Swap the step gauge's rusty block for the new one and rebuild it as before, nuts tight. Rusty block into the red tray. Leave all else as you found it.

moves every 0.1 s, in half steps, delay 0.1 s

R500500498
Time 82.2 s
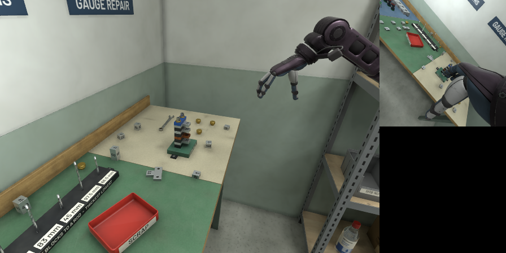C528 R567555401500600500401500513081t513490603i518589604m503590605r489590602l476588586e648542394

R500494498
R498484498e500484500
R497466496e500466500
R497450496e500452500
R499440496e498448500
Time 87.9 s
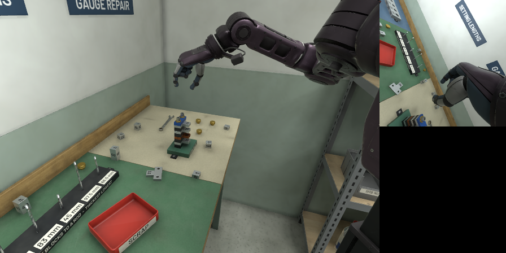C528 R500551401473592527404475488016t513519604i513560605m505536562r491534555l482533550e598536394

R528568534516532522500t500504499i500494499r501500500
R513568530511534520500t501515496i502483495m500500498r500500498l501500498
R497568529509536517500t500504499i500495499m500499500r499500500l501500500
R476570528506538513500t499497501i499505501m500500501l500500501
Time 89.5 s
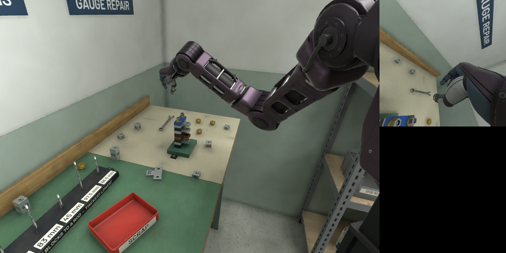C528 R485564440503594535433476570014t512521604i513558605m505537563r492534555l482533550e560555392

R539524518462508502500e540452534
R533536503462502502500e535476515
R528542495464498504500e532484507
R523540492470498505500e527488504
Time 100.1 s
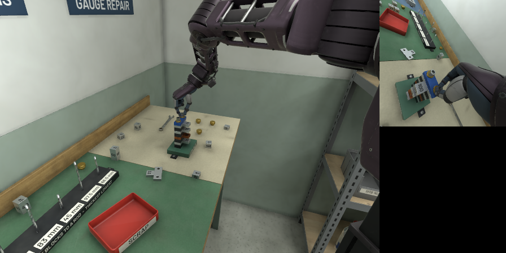C528 R495588440501600500404501472001t514529604i513549605m505537553r491536547l482535543e514508393

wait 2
Rt501516494i503484493
Rt500499500i500499500
Rt500498500i500502500
Rt500496500i500504500
Rt500493500i500507500m500500502r500500501l500500501
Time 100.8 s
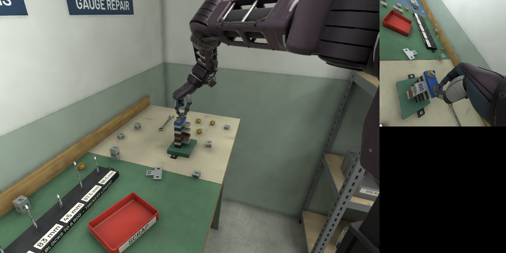C528 R495588440500600500405501470004t514527604i513551605m505537553r491536547l482535543e515508394

Rt499493500i499508500m500498503r500497503l501498503
Ri499505500m500499506r500498505l500499503
Rm500500505r500499503l501498504
R499498496500506500500m500500505r500500502l500499503e505492503
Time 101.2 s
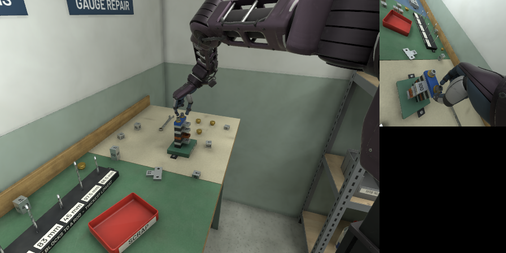C528 R495588440500600500405501470014t513521604i512558605m505536557r491533551l482534546e515508394

R499498496500518500500m500500502r500501503l501499503e503482504
R501498496500536500500m500500502
R501498496500554500500m500500502r500501503
R502498498500558500500r500500502l500500501
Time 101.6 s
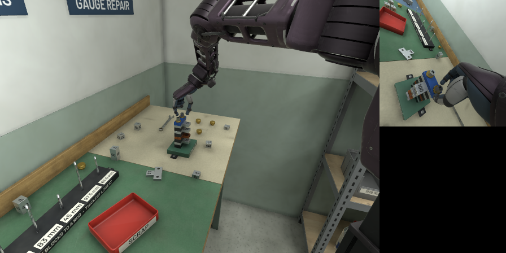C528 R495588440500600500402500481015t513520604i512559605m505536560r492534553l482533549e514505394

R500498498500550500500
R502494498500536500500m500501501
R500486498500528500500
R502478498500528500500
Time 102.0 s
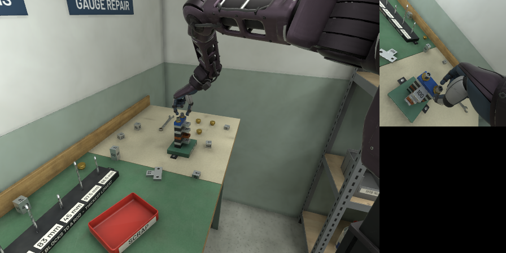C528 R495588440500600500401500516015t513520604i512559605m506536562r492534555l482533550e510499389

R500472498502530500500
R498474490502534500500
R492484479500536500500
R491492469500538500500
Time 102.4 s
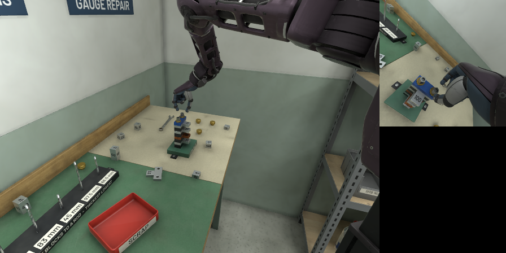C528 R495583439500600500405500533015t513520604i512559605m506537562r492534555l482533550e507496386

R490498463500540500500
R490500461500540498500
R490502461500540498500e478482463
R491508469500536500500
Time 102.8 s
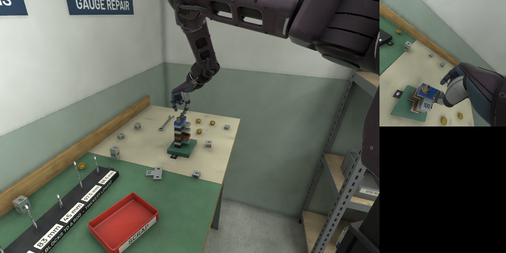C528 R493583433501600500419501558015t513520604i512559605m506537563r492534555l482533550e500490376

R495516481500528500500
R499522492500520500500
R502524498500516500500
R502518498500512500500
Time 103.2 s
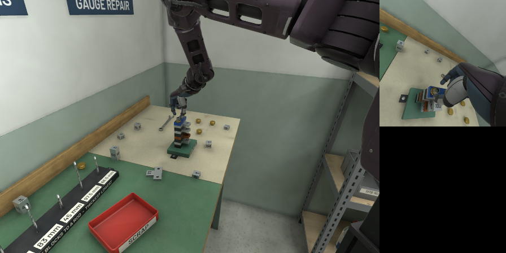C528 R492586430501600500431501572015t513520604i512559605m506537563r492534555l482533550e498492374

R504510497
hold
hold
hold
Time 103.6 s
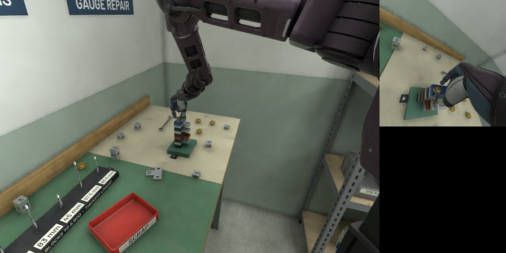C528 R492588429501600500434501575015t513520604i512559605m506537563r492534555l482533550e497493373

R500498500t500504500i500495500
R498498500
Ri500495500
Rt500503500i501495500
Ri501495500
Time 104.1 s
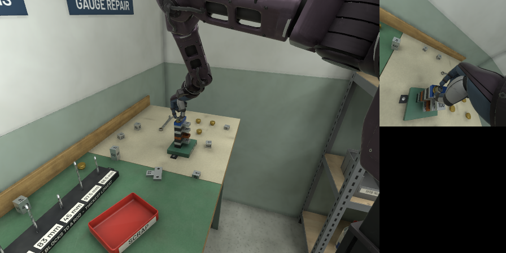C528 R492588430501600500434501575009t513524604i513554605m506537563r492534555l482533550e497493374

Rt500503500i501495500
Ri501495500
Rt500503500i500498500
Rt500499500
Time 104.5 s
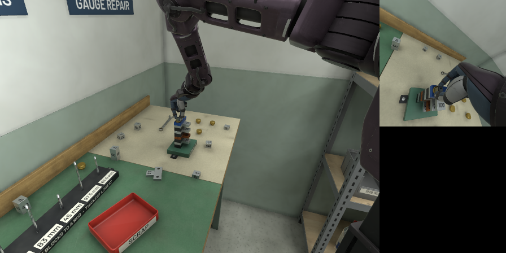C528 R492588430501600500434501575005t513526604i513550606m506537563r492534555l482533550e497493374

Rt501511497i502487495m500500499r500500499l500500499
R502498498500490500500t502523491i504475488m500500497r500500497l501500498
R502498498500480500500t504531485i507468481
R501498496500472500500i506470481m500500497l501501498
R501498496500468500500t503531485i506469481m500500497r500500498l501500498
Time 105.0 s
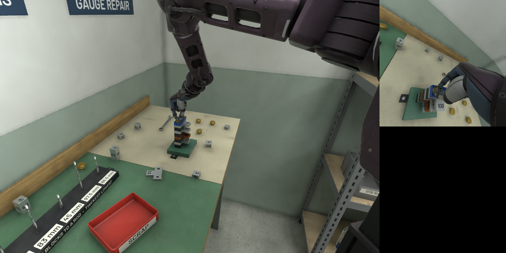C528 R492588430501600500426501568001t514528604i513547605m506537560r492534553l483533548e498494375

R502498498500466500500t503530485r500500498e516504524
R502498498500464500500m500500497r500500498l500500498
R504498497500462500500r500500498l500500498
R502498498500460500500
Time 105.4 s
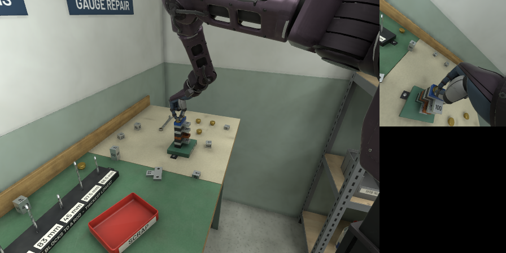C528 R492588430501600500413501549001t514528604i513547605m506537556r492534550l482533546e500495378

R502498498500454500500m500500498r500500498l500500498
R501498496500448500500
R501498496500442502500
R502498498500436500500t501530485m500500498r500501499l500501499
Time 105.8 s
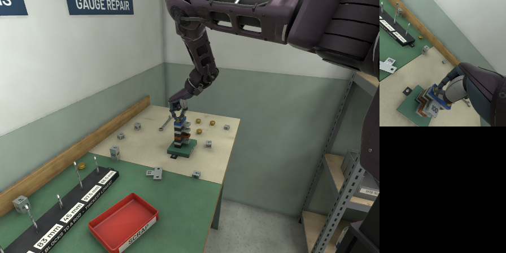C528 R492588430501600500402501518001t515528604i513547605m506537555r492534548l482533544e503498382

R502498498500430500500e528528536
R502498498500432500500e537514541
R504498497500448500500e534508537
R504498497500468500500t501530485m500501499r499501499l500501500
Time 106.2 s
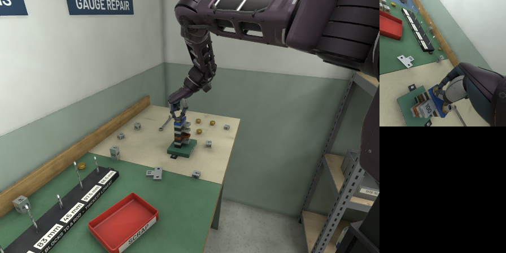C528 R492588430501600500403501476001t515528604i513547605m506537553r492535548l482534543e508501388

R504500497500486500500e514504514
hold
R502498500
R502498500500500500500
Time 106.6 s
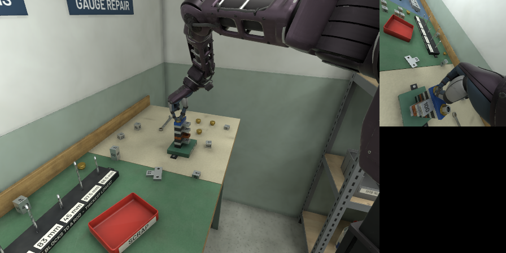C528 R492588430501600500405501470002t514528604i513547605m506538552r491536547l482535543e510501389

hold
hold
Rt500516494i503483492
Rt501500500i500499500
R502496500t500498500i499502500
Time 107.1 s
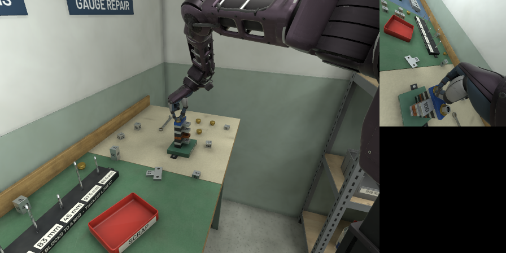C528 R492588430501600500405501470003t514528604i515549606m506538552r491536547l482535543e510501389

Rt500496500i498503500
Rt500490500i499510499m500500502r500500501l500500501
R500498498500502500500t499480500i499523498m500497504r501497503l500499503
R499488496498508500500t499484500m500499504r500498505l500499502
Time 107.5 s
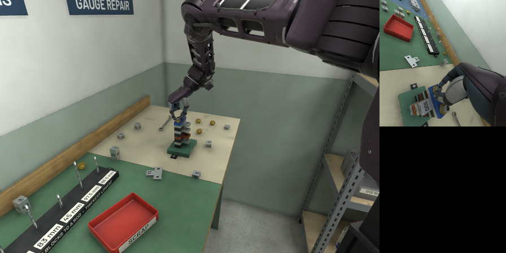C528 R492588430501600500405501470017t514518604i513559605m506537554r491535548l481535544e510501389

R501476496498518500500i500512500m500499506r500499503l501498504
R501466496496524501500m500500505r500500502l500500503
R503466493496528501500i500498501m499500505r500499502
R511476480496532501500r500500502l500500501
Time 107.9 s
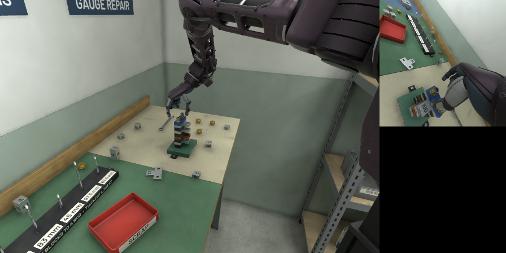C528 R492583430500600498401500483033t513508604i513571605m506536560r492533552l481534548e508496387

R519488468496538501500i500499500r500500502l501500501
R527498457494540499500m500500501
R529500453494540499500r500500502l500500501
R528502451494540499500
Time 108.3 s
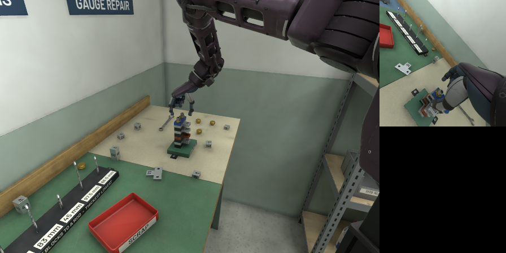C528 R496582423499600495400500509033t513508604i513570605m505536562r492533554l482534549e505490383

R529500455494538501500e493474485
R524500462496532501500e499480492
R518500473496522501500l501499501
R508502485498512498500
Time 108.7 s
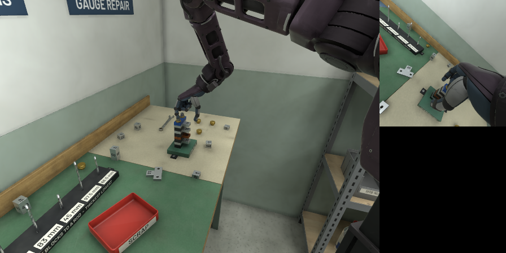C528 R500582416497600493404500528033t513508604i513570605m505536562r492533555l482533549e504487381

R503500493
hold
hold
hold
Rt500498501i500503501m500500504r500500501
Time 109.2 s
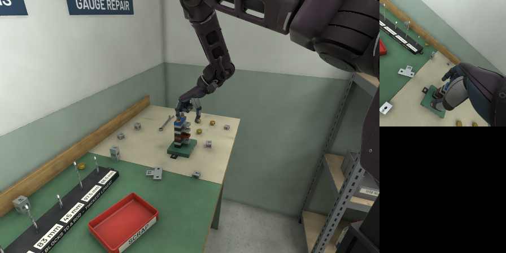C528 R501582415498600492405501532033t513508604i513570605m505536562r492533555l482533550e504486380

Rt500492501i502509501m499503517r500499511l500499503
Rt500486500i504512500m498520535r499509533l500501522
Rt500485499i505515498m499546538r497538545l497520538
Rt500489498i502510498m499545526r498552536l493549534
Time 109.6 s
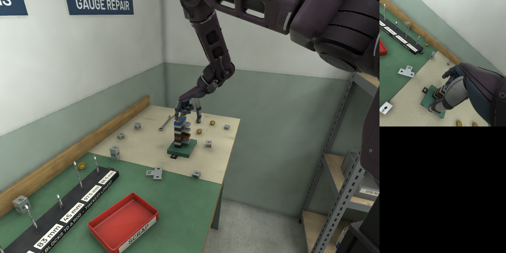C528 R501582415498600492405501532060t513495605i516583606m504553597r491540588l482533572e504486380

Ri502506499m500535509r499544515l494554515
Rm500517500r500523501l496537498
Rr500512498l500514495
Rt500499500l500505497
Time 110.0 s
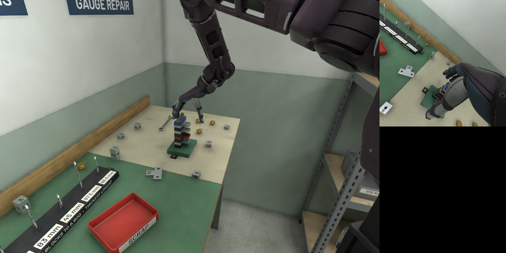C528 R501582415498600492405501532081t512490603i518588605m503589606r489586603l476585587e504486380

hold
R502506498t500508502i500495501m500495500r500496500l500496502
R502516498500500502500i500495501r500496500
R502526498i500496500m500495500r500496500
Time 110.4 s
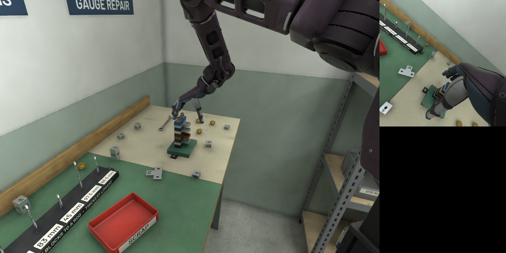C528 R501583415498600492405500532077t513495604i518582606m503586605r489586603l477582589e504487381

R500528498t500503500i500501499m500495500r500496500
R504524512r500496500
R510512537t500499500i500506498m499500500
R516502560t500508501i500503499m500498500
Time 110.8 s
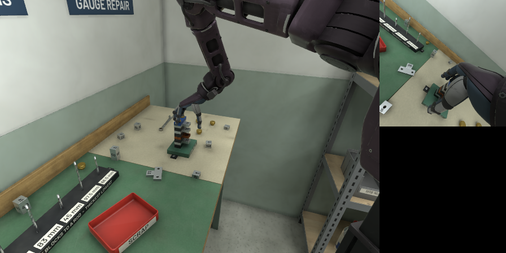C528 R501588418497600492405500532071t513498605i518580607m503582605r489582602l477581590e506491384

R522498569t500501500i500504498m500499500
R525500577i500502499
R523502579t500496499i500503498
R523502577i498505498e541522538
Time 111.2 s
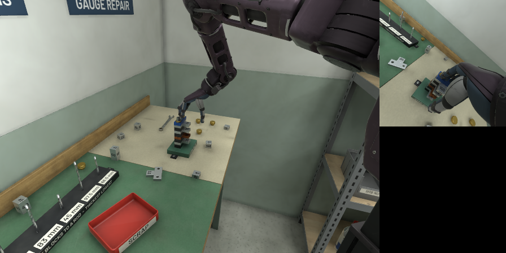C528 R505587428497600491405500531066t513500605i519578607m504580605r491580603l477581590e510494388

R527500577i500505498
R513502567i500504498
R493502542i499504498
R476498500i500503498
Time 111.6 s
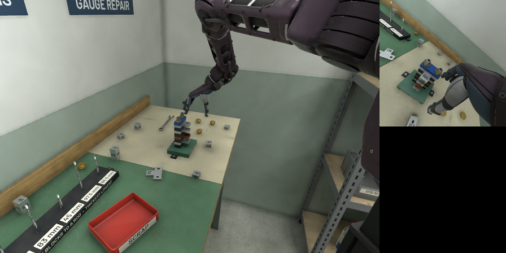C528 R508588443497600491405500531069t512498604i517579607m503580605r489581603l477581590e518499396

R475496458i500503498
R479496433i500503498
R479498424i501503498
R472498415i504504498
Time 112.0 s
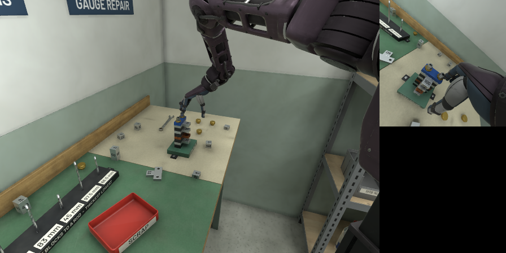C528 R506588437498600493406500535070t512498604i509580606m501581605r489581602l477581590e513495391

R461496399i510503498m502500500
R450494381i512500498m502499500
R489490484502498500500t500499500i514497499m501500500r500502500l500502499 B500500501
Ri516492502m503497501
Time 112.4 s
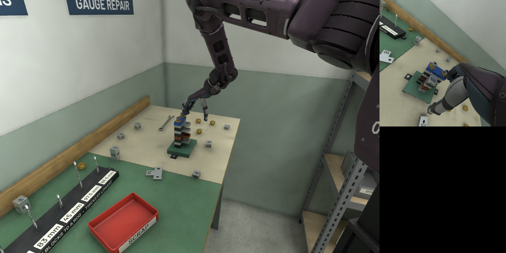C528 R508589435498600493411501546077t513497604i508589601m500584604r489581603l477581590e508491388

Ri515492502
R492496487500482502500i512495502
Ri516492503m501499500
R489498482i516490504m502498500
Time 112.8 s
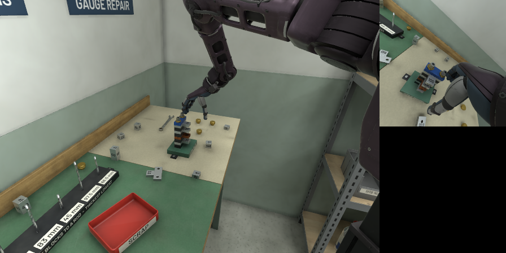C528 R508588435499600495410501544077t512497604i509588601m500584605r489583603l477581589e510494388

R487498482i517489504
R487498484i518488504
R490498486i518488504
R492500487i519488504
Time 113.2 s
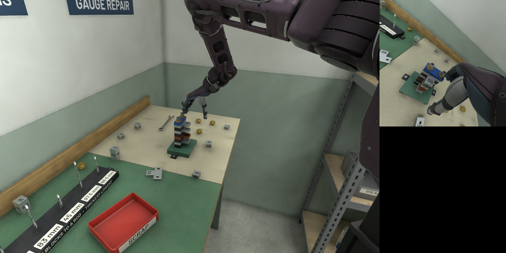C528 R507587436499600496410501543074t512496604i510584603m501582605r489583603l477581589e510494389

R492500487i519488503m502500500
R492500487
R492500487m502500500
R494500489i517489502
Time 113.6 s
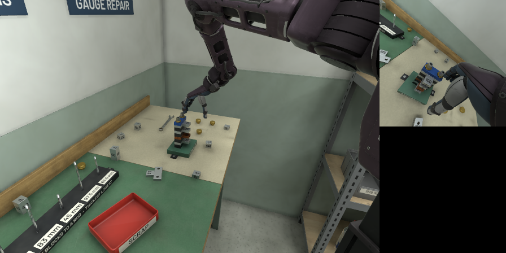C528 R507587437498600496409500542073t512496604i513583605m502582605r489583603l477581589e511494390

hold
R493492485498490500500
R490482486496490501500i511496500
R497476496496492501500i498506499
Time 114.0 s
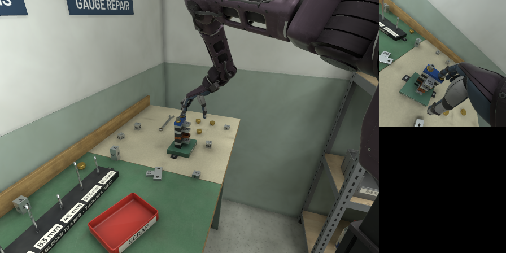C528 R506586435499600495408501539068t512496604i529572607m503582605r489583603l477581589e511494389

R501478504496492503500i492509499
R502482514496492503500i491509499
R500486526496490503500
R497492533496492501500i495502499
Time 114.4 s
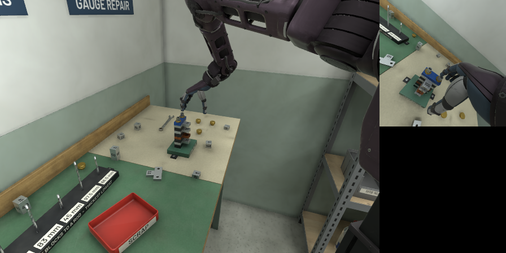C528 R506582438497600492406500534073t512496604i521581606m504582605r489583603l477581589e512494391

R498496535496492501500
R498500523
hold
hold
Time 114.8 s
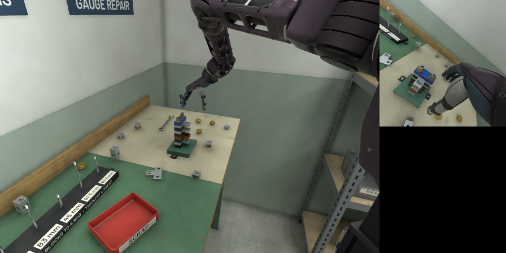C528 R506582443498599490405501531073t512496604i518582605m504582605r489583603l477581589e515497394

hold
Ri500501500
Rt500498500i499502500m500491499r500496500
Rt500496500i497504500m500473491r500480496l501489503
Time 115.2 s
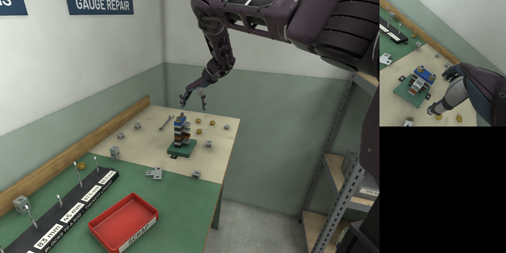C528 R506582443497599490405501531073t512496604i518583605m504581605r489582603l477581589e515497394

Rt500494499i496505499m501459472r502455478l504464498
R502498498t500495499i496504499m502465461r502456463l506452477
Rm502481468r503474460l504465461
Rr502492475l503487465
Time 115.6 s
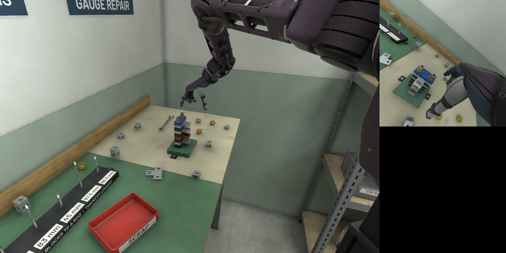C528 R506582443497599490405501531061t512490603i513589604m505538568r492534569l482532570e515497394

Rm500499494r500499488l500500480
Rl501500495
R497498496500502500500t500509501i500492501r500500497l500501496
R493500495502508500500t500511501i500488501e500492498
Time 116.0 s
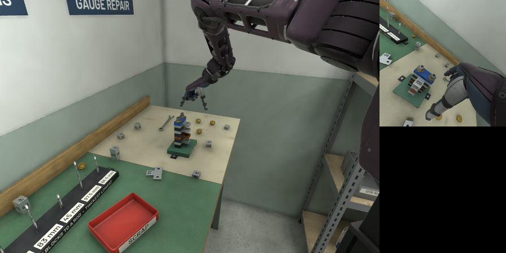C528 R506582443497599490405501531058t512491604i513587605m505537562r492533557l482532552e515497394

R487500494504518499500t500515501i500487501
R480500491506528499500t500512500i500488500
R476500490506534497500t500512500i500487500
R474500488506536497500t500513500i500488500
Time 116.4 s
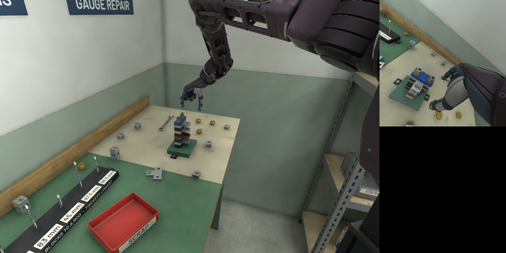C528 R503582442497600493410500543036t512506605i513572605m505537562r492534556l482533550e513494392

R474500488505538495500t500512500i500488500
R474500488507538495500t500509500i500495500
R476502488507538495500t500499500
R478504487506534497500t501505499i501491499m500500499r500500499
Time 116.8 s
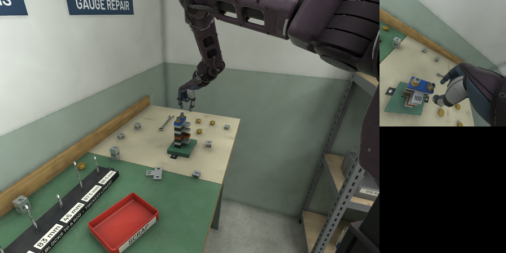C528 R498583441499600498425501566018t512518605i513560605m505537562r492534556l482533550e505491384

R482508491504530497500t500501500i500498500m500500501
R491514495502524500500t501509498i501492498m500500499e490506489
R497520496502518500500t500501500i499502500m500500501e496512499
R502522498500514500500
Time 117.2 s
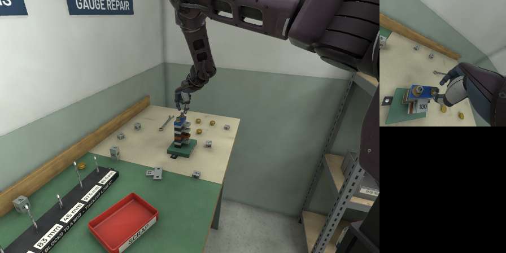C528 R495585440499600499437500578010t513523604i514554604m505537562r492534555l482533550e502492380

R502518498500512500500i499504501
hold
hold
hold
